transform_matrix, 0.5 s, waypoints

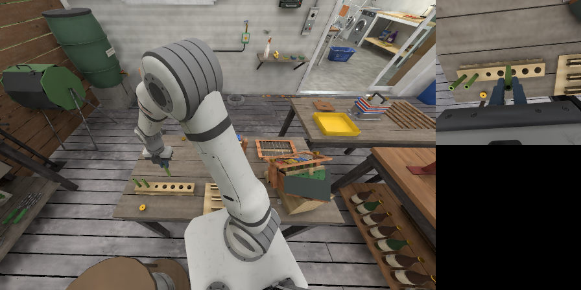R 436 261 191, 0 1 -100, -32 -95 -1, 14. Base. Head -17 50. Camera -3 127 789, 62 -19 -76, -29 -96 0
matrix: 0.947 -0.321 -0.001 0.436 -0.321 -0.947 0.007 0.261 -0.003 -0.006 -1.000 0.191; gripper: 0.014
base: 0.000 0.000 0.000
head: -0.299 0.868

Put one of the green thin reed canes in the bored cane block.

matrix: 0.947 -0.321 0.001 0.468 -0.321 -0.947 0.001 0.062 0.000 -0.001 -1.000 0.217; gripper: 0.009
